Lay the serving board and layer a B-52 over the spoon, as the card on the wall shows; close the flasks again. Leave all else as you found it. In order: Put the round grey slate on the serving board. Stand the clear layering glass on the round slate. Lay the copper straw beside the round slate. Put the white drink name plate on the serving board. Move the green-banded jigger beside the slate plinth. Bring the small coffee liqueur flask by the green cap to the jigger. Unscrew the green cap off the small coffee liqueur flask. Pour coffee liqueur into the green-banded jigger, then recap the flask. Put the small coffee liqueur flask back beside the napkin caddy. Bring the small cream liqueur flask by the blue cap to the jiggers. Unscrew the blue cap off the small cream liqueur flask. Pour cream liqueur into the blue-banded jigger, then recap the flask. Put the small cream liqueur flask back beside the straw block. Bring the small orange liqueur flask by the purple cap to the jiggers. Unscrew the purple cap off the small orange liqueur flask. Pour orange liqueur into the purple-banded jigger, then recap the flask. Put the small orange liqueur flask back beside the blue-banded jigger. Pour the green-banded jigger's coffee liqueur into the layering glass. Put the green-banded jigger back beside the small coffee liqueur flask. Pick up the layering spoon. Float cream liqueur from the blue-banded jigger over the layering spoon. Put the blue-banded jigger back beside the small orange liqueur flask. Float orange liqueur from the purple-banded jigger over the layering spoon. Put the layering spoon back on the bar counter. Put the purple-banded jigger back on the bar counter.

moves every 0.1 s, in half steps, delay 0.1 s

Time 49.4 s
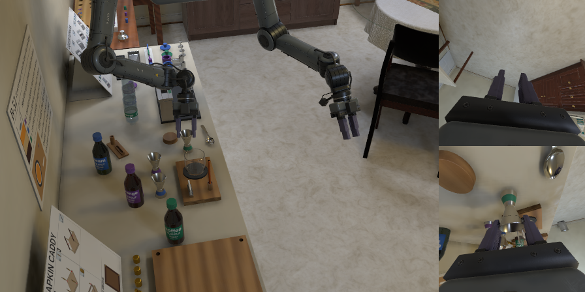C539 R460795633499581441600500498047e391710634 L607776604523581446586509550031e544728706

hold
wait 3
R501498497
hold
hold
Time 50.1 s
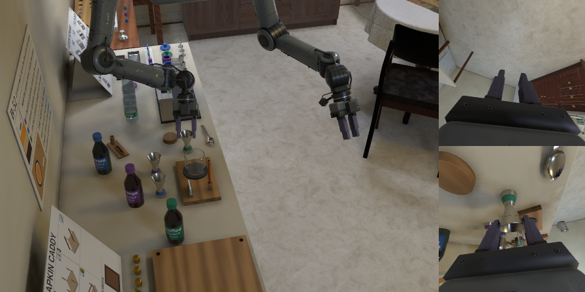C539 R460795633499581441600500498047e391710634 L607776604523581446586509550031e544728706

hold
R500500500500500500527
hold
hold
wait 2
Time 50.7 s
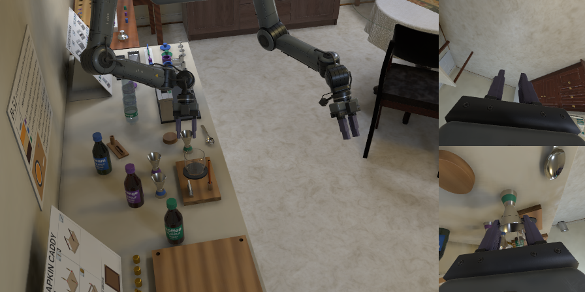C539 R460795633499581441600500498054e391710634 L607776604523581446586509550031e544728706

hold
hold
hold
R501486509
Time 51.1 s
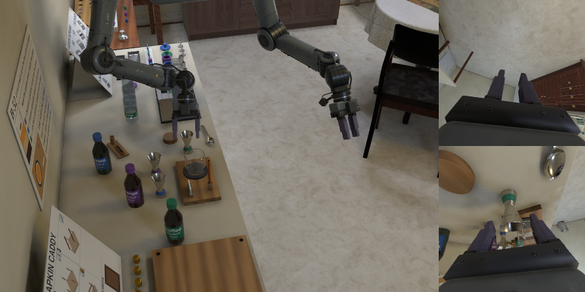C539 R460795633499581441600500498074e391710634 L607776604523581446586509550031e544728706

R502468518
R502446527
R505430535502500499500
R520420540512502493500e507472472
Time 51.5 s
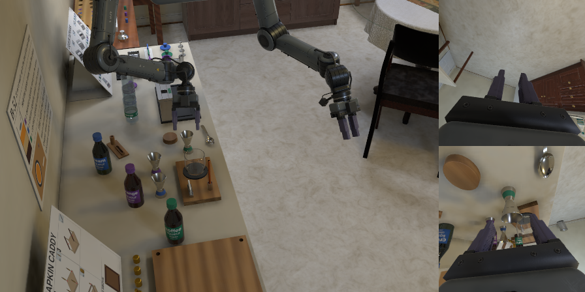C539 R460784639500581442600499498074e397704625 L607776604523581446586509550031e544728706

R534414545519504486500e480492494
R538414547522502482500e480496498
R536420544520500479500
R531440531513500483500
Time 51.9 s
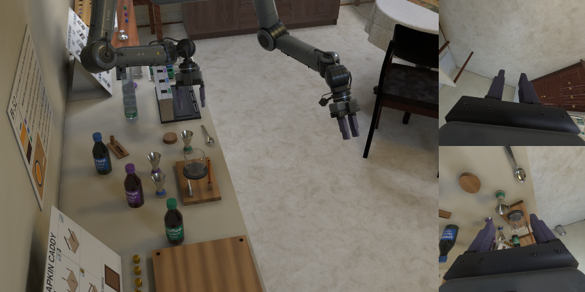C539 R468765649511589455599486496074e394702624 L607776604523581446586509550031e544728706

R522462517505500490500
R514480508
hold
R500500500
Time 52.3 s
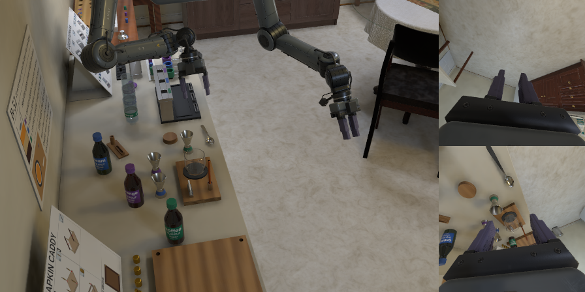C539 R471760651515589457598482496074e395701623 L607776604523581446586509550031e544728706

hold
B500499501
B498494509
B496484524
B495473541
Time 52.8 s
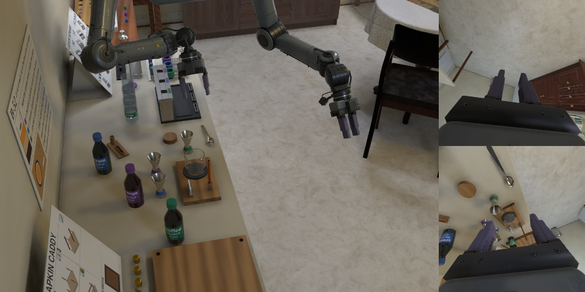C539 R470760651516589458598482499074e395701621 L608776609525581446585509552031e541728709

B494464554
B493459562
B492457564
B493459562
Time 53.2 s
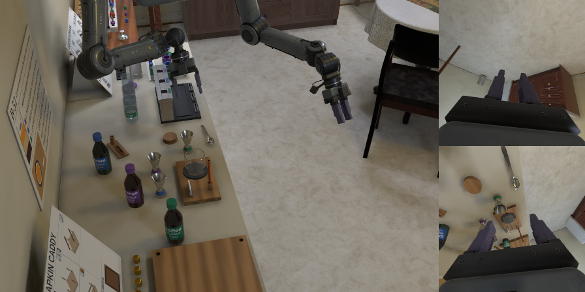C539 R462760653523589461597482517074e394701609 L605776636534581452574509567031e522728723

B494464554
B495473540
B497484525
hold
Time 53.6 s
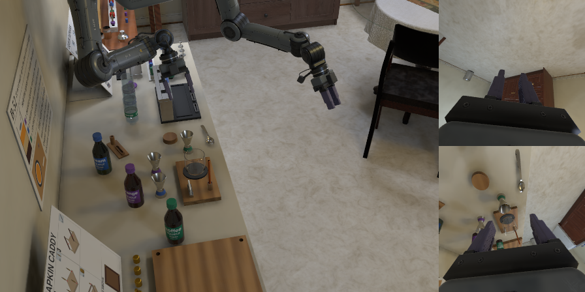C539 R456760653528589465594482529074e395701601 L600776655540581457564509576031e507728730

hold
hold
hold
hold
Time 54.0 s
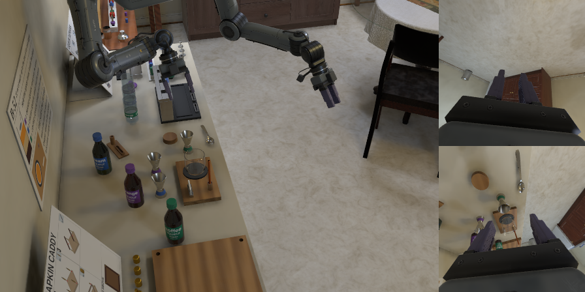C539 R457760653528589465594482529074e395701601 L601776654540581457564509576031e507728730

hold
R500502500 L500502500
R500512500e500512500 L500512500e500512500
R500530500e500530500 L500530500e500530500
R500542500e500542500 L498544501e500540500
R500548500e498544501 L500548500e501542502
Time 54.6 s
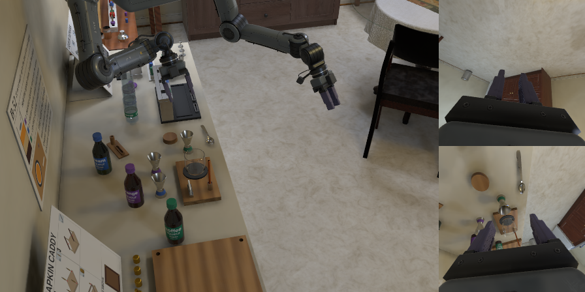C539 R457765653528589465594482529074e395707601 L601781654540581457564509576031e507733730

R500548500e497544502 L500548500e501542502
R500540500e500540500 L500540500e500542500
R500524500e504532495 L500524500e499538498
Re504514495 L502508499
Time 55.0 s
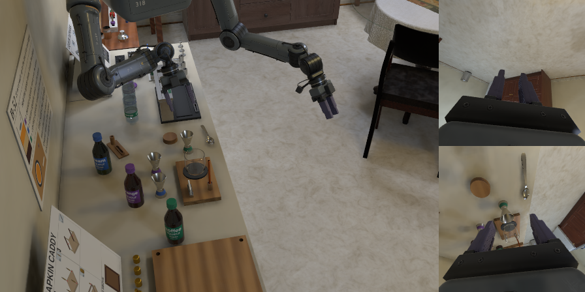C539 R457775653528589465594482529074e395716601 L601790655540581457564509576031e507742730

hold
hold
L498502501
R500502500
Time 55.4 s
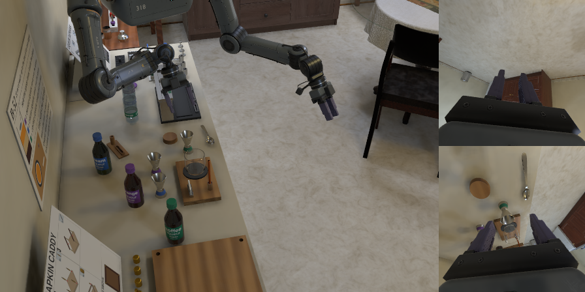C539 R457775653528589465594482529074e395716601 L601791655540581457564509576031e507743730

R501502494500502500472
R504502483501508497500
R510504466504518495500
R517506440506532491500
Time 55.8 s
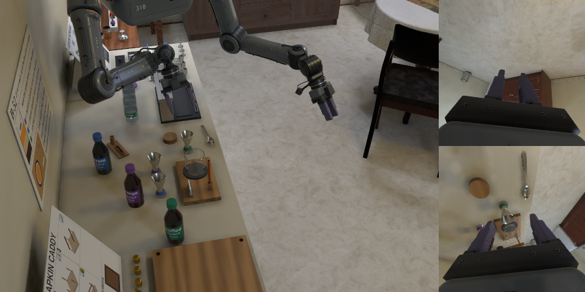C539 R458775650528589464595480525066e392717601 L601791655540581457564509576031e507743730

R524506420509544488500
R528504408510550487500
R527504403509552485500
R527500403509554485500
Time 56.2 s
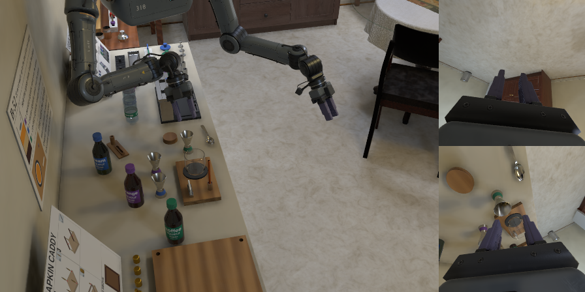C539 R463776632523590462595471490046e380725608 L601791655540581457564509576031e507743730

R527496403510556482500
R527492403512556481500
R525490403512556481500
R523488404513558483500
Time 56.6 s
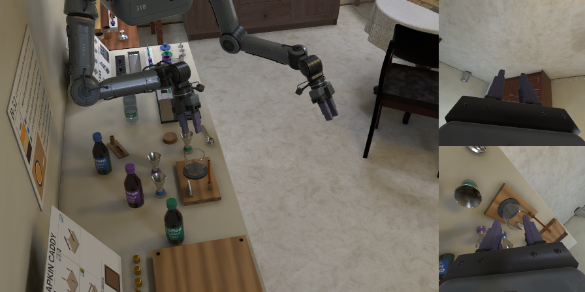C539 R469775611518591462578463449046e380733620 L601791655540581457564509576031e507743730

R522486402513560483500
R519484401513560483500e544514529
R514484404513560483500e547508523
R511482407513562483500e556498508
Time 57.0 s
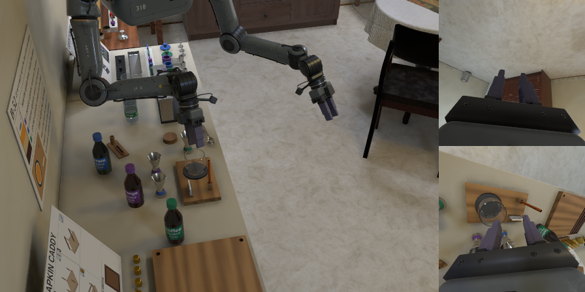C539 R472773589513593465542463417046e389736626 L601791655540581457564509576031e507743730

R510480405516562483500e561490500
R503478402517562485500e562484490
R495480404517562485500e562474478
R489480406516564488500e564464470
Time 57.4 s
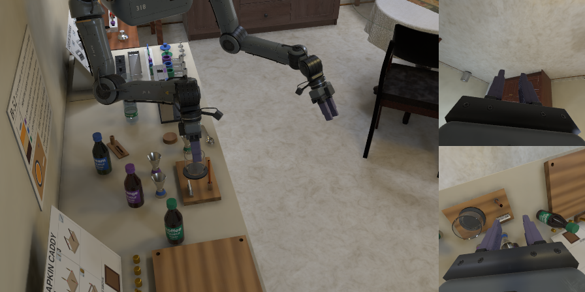C539 R473769568508596472494472404046e403732624 L601791655540581457564509576031e507743730

R484482409517564490500e559458466
R477482409518564491500e552454463
R471484410519564493500e548446456
R462486411518562496500
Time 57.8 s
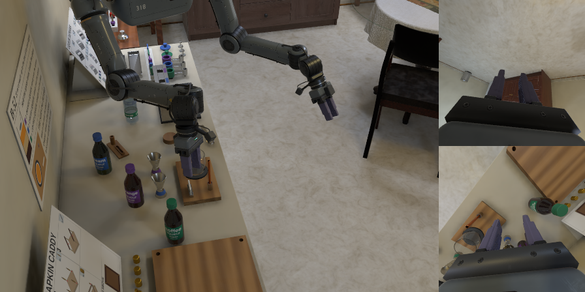C539 R469765547504598483446488417046e416722616 L601791655540581457564509576031e507743730

R457488414517560497500
R455490422516556499500
R455494434515548502500
R466496453511534503500
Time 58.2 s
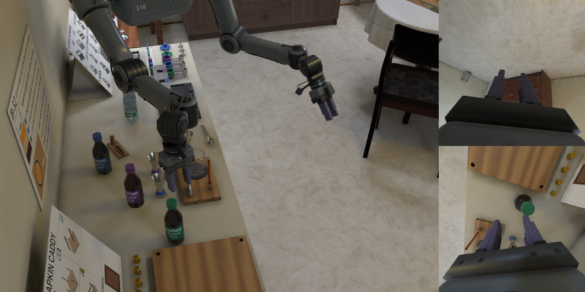C539 R459763529501600496415499448046e424704604 L601791655540581457564509576031e507743730

R479498473506520501500 L500500500
R490500487
hold
hold
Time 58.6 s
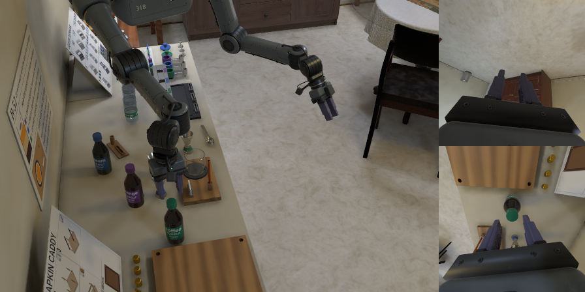C539 R455762524500600500409501459046e424698600 L601791655540581457564509576031e507743730

R500510500
R500524500
R500540500
R502550499
